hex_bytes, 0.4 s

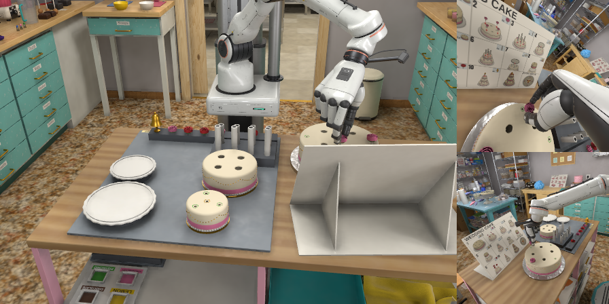R 301 549 1046, 0 100 0, -63 0 -78, 13, tips 21 43 177, 22 91 177, 10 64 89, -14 60 80, -31 59 72. Base. Camera 694, -1 50 87, 100 2 0

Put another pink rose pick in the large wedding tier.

817813819800800800FFF800800800800800800800800800800800800800800800800800800
